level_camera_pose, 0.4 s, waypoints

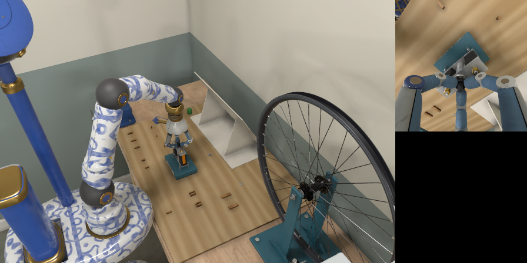R -123 998 1052, 0 100 -1, 73 1 68, 13, tips 0 -16 133, 12 7 132, -12 8 133. Base. Camera 1140, -3 66 75, 100 4 0
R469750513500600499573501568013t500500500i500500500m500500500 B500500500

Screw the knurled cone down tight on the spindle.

R469750513500600500597500526000t500507496i491495494m508493493
